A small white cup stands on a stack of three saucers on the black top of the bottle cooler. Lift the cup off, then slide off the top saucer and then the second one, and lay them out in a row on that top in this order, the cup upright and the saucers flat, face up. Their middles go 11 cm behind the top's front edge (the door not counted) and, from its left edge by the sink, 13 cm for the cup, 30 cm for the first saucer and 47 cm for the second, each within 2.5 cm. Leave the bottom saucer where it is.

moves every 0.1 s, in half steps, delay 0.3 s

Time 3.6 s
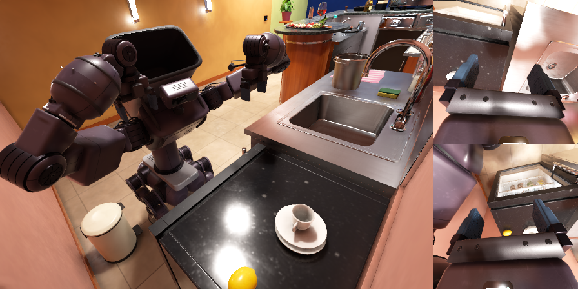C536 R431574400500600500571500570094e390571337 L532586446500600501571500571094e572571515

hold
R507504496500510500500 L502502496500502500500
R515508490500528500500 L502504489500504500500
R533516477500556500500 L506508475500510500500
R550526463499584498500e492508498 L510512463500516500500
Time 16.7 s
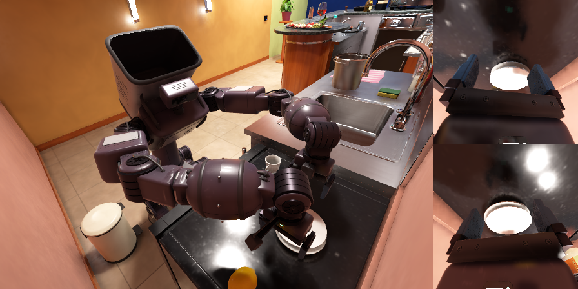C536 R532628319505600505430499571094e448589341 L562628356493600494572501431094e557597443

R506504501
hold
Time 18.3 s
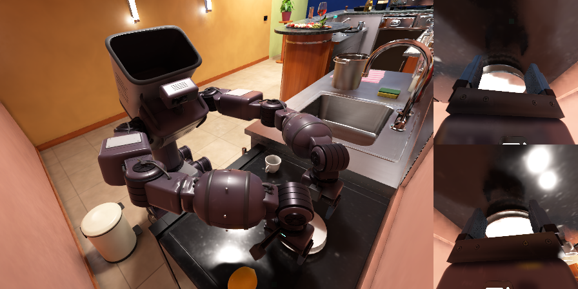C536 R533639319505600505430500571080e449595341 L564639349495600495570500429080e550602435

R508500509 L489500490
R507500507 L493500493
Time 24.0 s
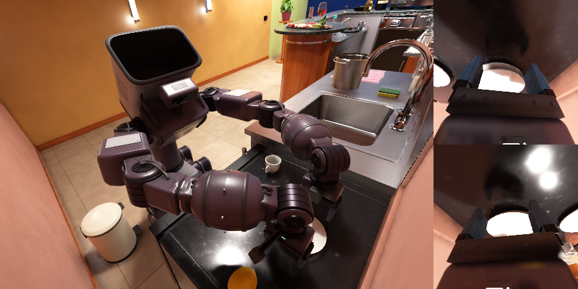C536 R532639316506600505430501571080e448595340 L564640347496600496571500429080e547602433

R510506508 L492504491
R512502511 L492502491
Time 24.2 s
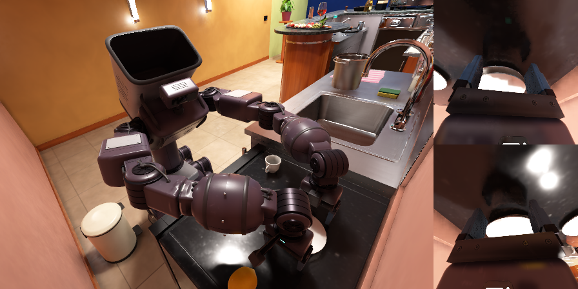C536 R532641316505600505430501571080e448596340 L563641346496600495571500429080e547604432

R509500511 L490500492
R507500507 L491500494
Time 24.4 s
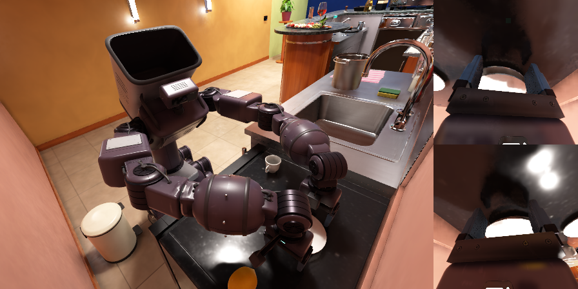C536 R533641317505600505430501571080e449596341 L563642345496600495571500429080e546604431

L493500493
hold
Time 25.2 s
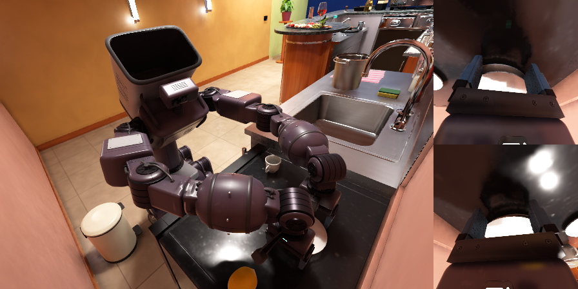C536 R534641318505600504430501571080e450596341 L562642344496600496571499429080e544604430

R473488524 L460488511
R463486528 L449484516
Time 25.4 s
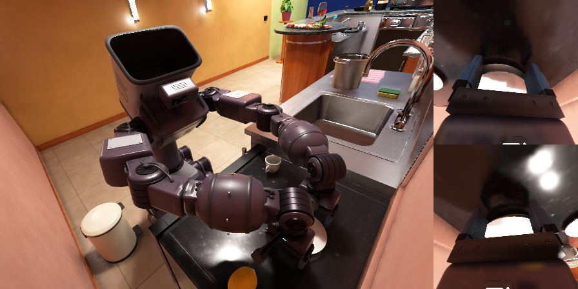C536 R533641318505600504430501571080e449596340 L561642345496600496571500429080e546604431

R449488532 L435488520
R436492533 L422492523
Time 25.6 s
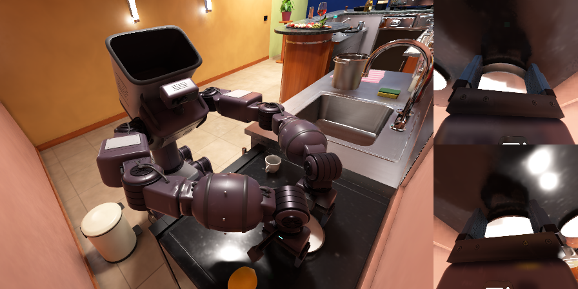C536 R529640320505600504430501571080e444595338 L557641347497600496571499429080e548603434

R421492536e413480475 L406492524
R413490534502500499500 L399490524
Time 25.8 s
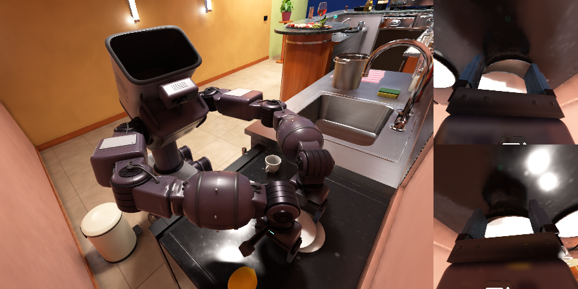C536 R523639323505600504430501571080e438593336 L551640350497600496571499429080e552602437

R407492528 L393492518497502502500
R406496519 L392498512e493494493
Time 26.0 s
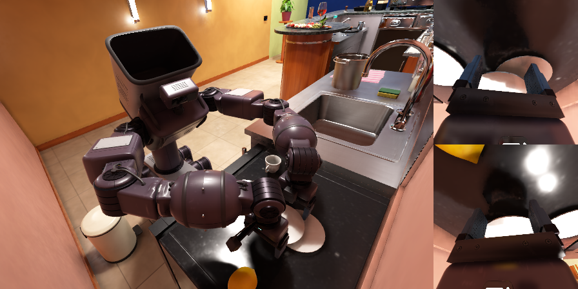C536 R514639326505600503430501571080e429592333 L541639353497600496571499429080e554602439

R405498511 L390500501
R403496504 L391498496
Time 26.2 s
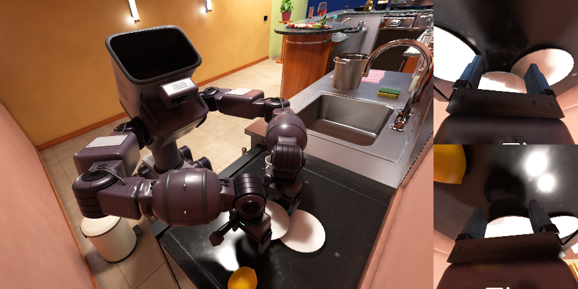C536 R503638329505600503430502571080e418590331 L531639355497600495571499429080e555602440

R405496499 L390496491
R409500494 L394500486
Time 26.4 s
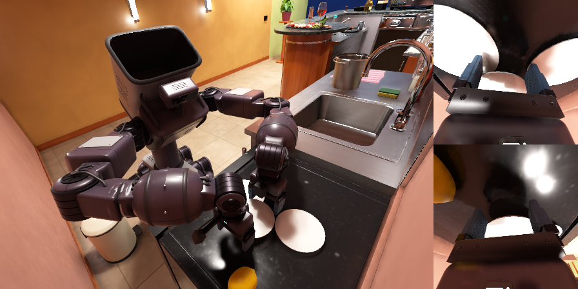C536 R496638329505600503430501571080e408590330 L523639355497600496571499429080e553601438

R419508492 L406508486
R436516493 L423516487e465502470
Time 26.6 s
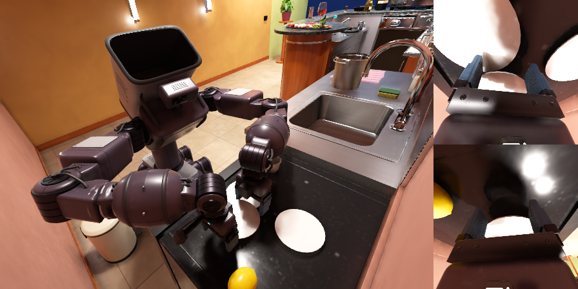C536 R483638328505600503430501571080e397589330 L510639355497600496571499430080e549601435

R460520497 L447522491
R478522499 L467522493
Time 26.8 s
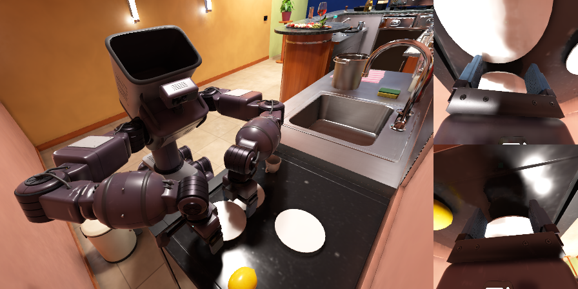C536 R474639327505600503430501571081e388590331 L502640353497600496571499430081e545602431

R493520500 L481520496
R500514500 L492514498
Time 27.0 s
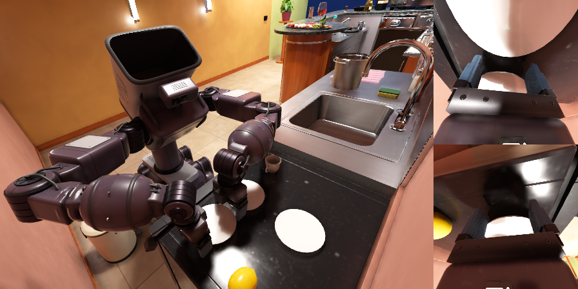C536 R471641327505600503430501571081e383590332 L498642353497600496571499430081e543602429

hold
L496502500
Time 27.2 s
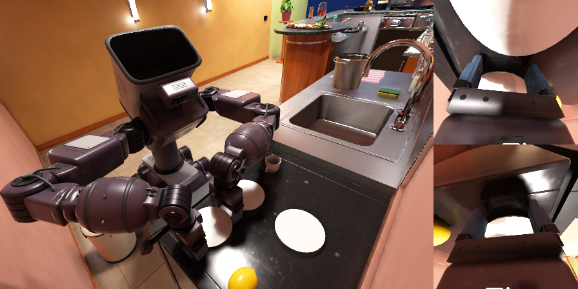C536 R469643326505600503430501571081e382591332 L497644352497600496571499430081e542603428

R503500501
hold
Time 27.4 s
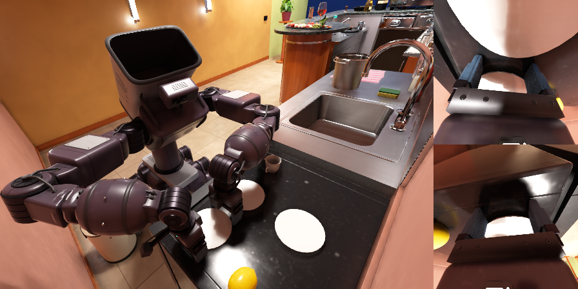C536 R469644326505600504430501571081e382591332 L497645352497600495571499430081e542604428

R503498501502500499513 L496500500498502501513
R499496498 L498496504
R497488495 L502488506
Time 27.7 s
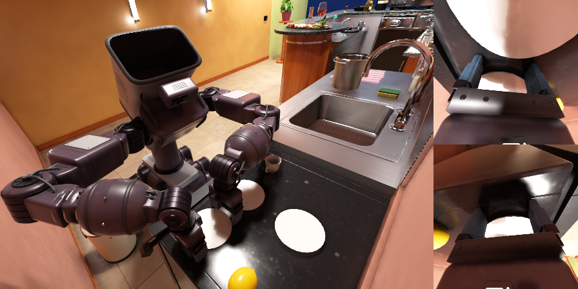C536 R469644326505600504429501571081e382591332 L497645352497600495571499430080e542604429

R494468494 L504468507
R494448494500502500500 L506448506
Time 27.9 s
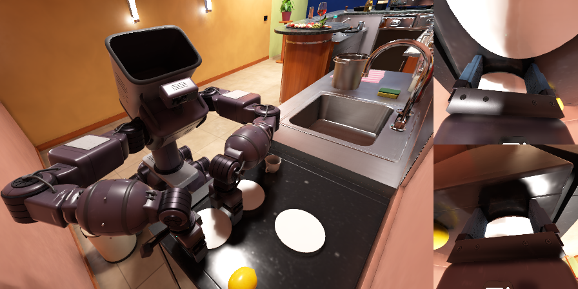C536 R469644326505600504429501570080e382591332 L497645353496600495571499430080e542604429

R494426494e494476506 L506428506
R493414493 L509414506
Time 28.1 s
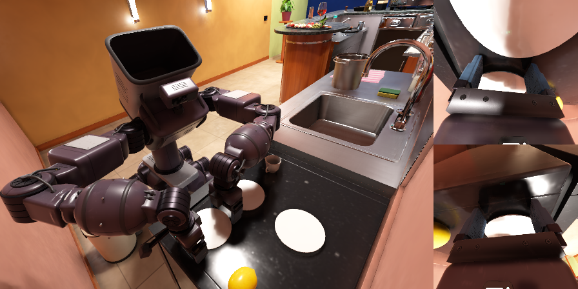C536 R468640325505600504429501571094e381591332 L497641353496600495570499429094e543603429

R492414491 L510416508e500450507
R492428491 L508428509
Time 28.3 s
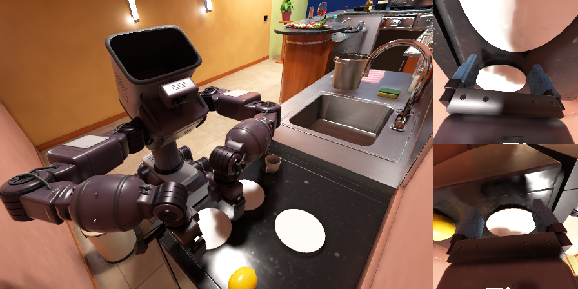C536 R468631325505600504430501571094e380589333 L498633354496600494570499429094e543599430

R495450492 L506452506502500499500
R497466495 L505466504
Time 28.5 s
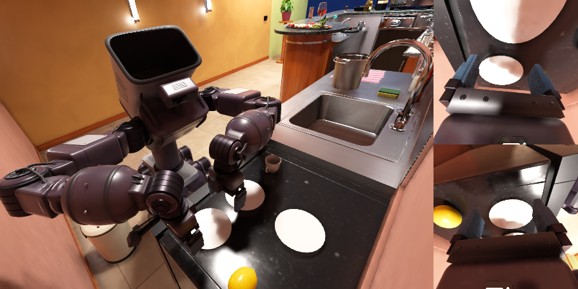C536 R467624324506600504430501571094e380586334 L499625355496600494570499429094e543594431

R497484499 L501482502
hold
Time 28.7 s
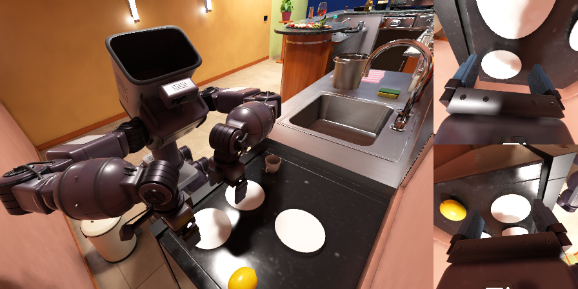C536 R466619323505600504430501571094e380586334 L499620355496600495570499429094e543591431

L500502500
hold
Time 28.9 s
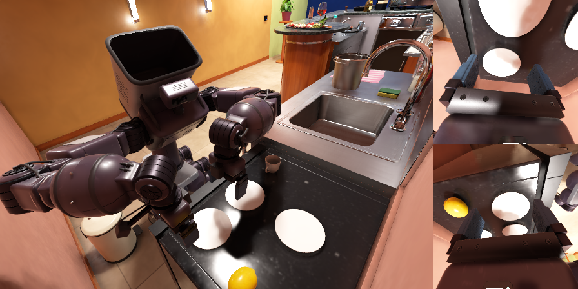C536 R466616323505600504430501571094e380585334 L500618356496600495570499429094e543589431

hold
hold
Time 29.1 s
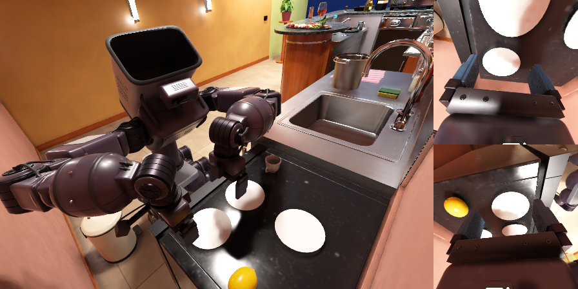C536 R466617323505600504430501571094e380585334 L500618356496600495570499429094e543590431

hold
hold
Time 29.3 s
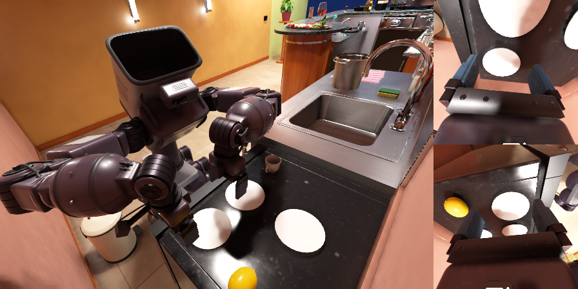C536 R466617323505600504430501571094e380585334 L500618356496600495570499429094e543590431

hold
hold
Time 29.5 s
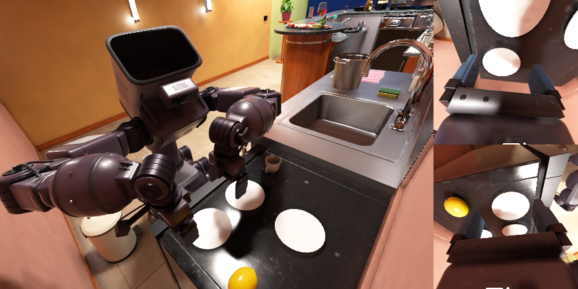C536 R466617323505600504430501571094e380585334 L500618356496600495570499429094e543590431

hold
hold
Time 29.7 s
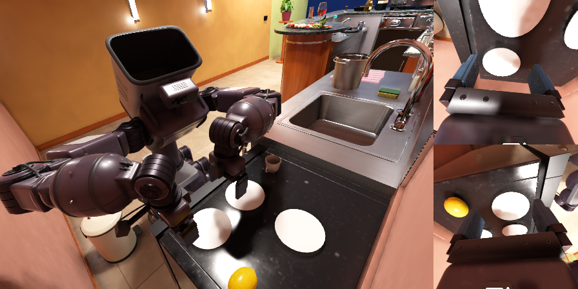C536 R466617323505600504430501571094e380585334 L500618356496600495570499429094e543590431

hold
hold
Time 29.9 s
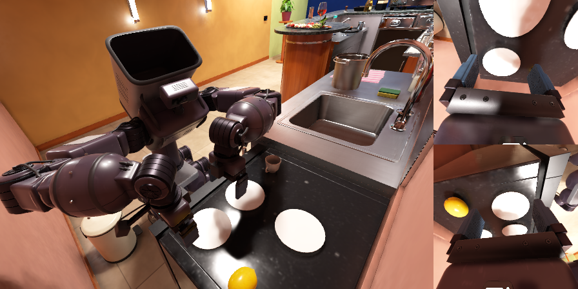C536 R466617323505600504430501571094e380585334 L500618356496600495570499429094e543590431

hold
hold
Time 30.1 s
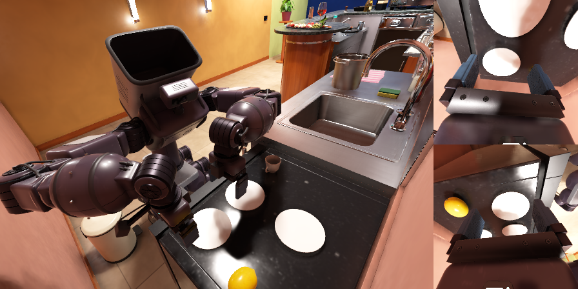C536 R466617323505600504430501571094e380585334 L500618356496600495570499429094e543590431

done
